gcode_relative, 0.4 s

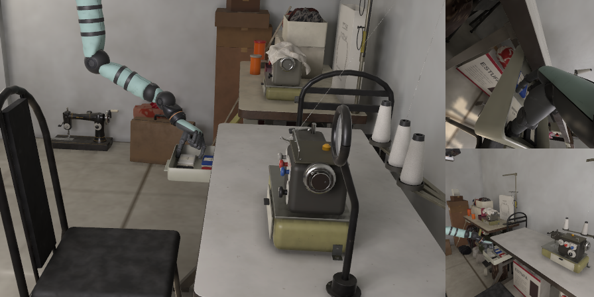R 422 -193 24, 1 -50 -87, 99 -10 6, 55, tips 15 -10 124, 23 75 125, 5 45 63, -12 43 55, -28 40 51. Base. Camera 585 -2005 742, -3 94 -35, 100 4 4

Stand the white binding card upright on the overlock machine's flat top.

G91 G1 X-0.1 Y0.1 Z-9.0 A0.0 B0.0 C0.0 S54.9
